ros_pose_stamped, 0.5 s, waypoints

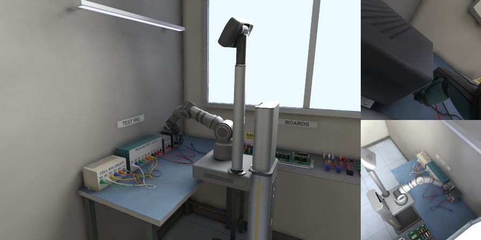R 533 -278 47, 8 3 -100, -27 -96 -5, 1, tips 9 31 104, 20 45 106, 4 45 106. Base. Camera -371 1205 625, 50 -84 -22, -86 -51 -2
pose: {position: {x: 0.5326, y: -0.2778, z: 0.0471}, orientation: {x: -0.989, y: 0.139, z: -0.040, w: 0.019}}
gripper: {position: 0.0010}
thumb: {thumb_x: 0.0085, thumb_y: 0.0315, thumb_z: 0.1039}
index: {index_x: 0.0203, index_y: 0.0453, index_z: 0.1062}
middle: {middle_x: 0.0039, middle_y: 0.0449, middle_z: 0.1060}
base: {forward: 0.0000, left: 0.0000, turn_left: 0.000}

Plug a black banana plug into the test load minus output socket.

pose: {position: {x: 0.5356, y: -0.2767, z: 0.0490}, orientation: {x: -0.990, y: 0.135, z: -0.046, w: 0.019}}
gripper: {position: 0.0000}
thumb: {thumb_x: 0.0144, thumb_y: 0.0477, thumb_z: 0.0978}
index: {index_x: 0.0169, index_y: 0.0319, index_z: 0.1005}
middle: {middle_x: 0.0042, middle_y: 0.0368, middle_z: 0.1021}
base: {forward: 0.0001, left: 0.0000, turn_left: 0.000}
